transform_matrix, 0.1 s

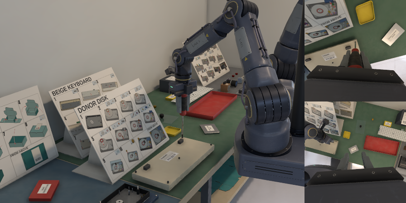R 327 -328 463, 39 5 -92, 15 -99 1, 38. L 424 -103 166, 0 0 -100, -56 -83 0, 29. Base. Camera -45 1360 754, 36 -87 -34, -93 -37 -2
right matrix: 0.909 0.151 0.388 0.327 0.142 -0.988 0.054 -0.328 0.391 0.006 -0.920 0.463; gripper: 0.038
left matrix: 0.830 -0.557 0.003 0.424 -0.557 -0.830 -0.003 -0.103 0.004 0.001 -1.000 0.166; gripper: 0.029
base: 0.000 0.000 0.000

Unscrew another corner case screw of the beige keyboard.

right matrix: 0.909 0.152 0.388 0.328 0.142 -0.988 0.054 -0.328 0.391 0.006 -0.920 0.463
left matrix: 0.999 -0.041 0.003 0.424 -0.041 -0.999 0.000 -0.105 0.003 0.000 -1.000 0.165; gripper: 0.000
